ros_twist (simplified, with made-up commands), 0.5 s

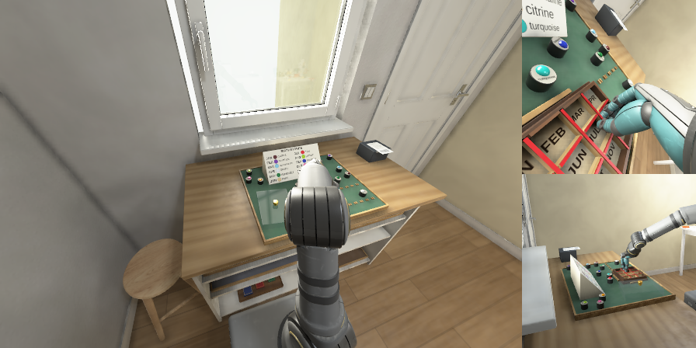R 421 -269 43, -1 -6 -100, 11 -99 6, 0, tips 13 33 105, 18 46 105, 3 45 106. Base. Camera 22 134 569, 75 -22 -63, -28 -96 0

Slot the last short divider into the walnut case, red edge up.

twist: {linear: {x: 0.000, y: 0.000, z: 0.000}, angular: {x: 0.00, y: 0.00, z: 0.00}}
gripper: {position: 0.013}
thumb: {thumb_x: 0.000, thumb_y: -0.016, thumb_z: 0.002}
index: {index_x: 0.001, index_y: 0.017, index_z: 0.001}
middle: {middle_x: 0.000, middle_y: 0.018, middle_z: -0.001}
cmd_vel: {linear: {x: 0.000, y: 0.000}, angular: {z: 0.000}}
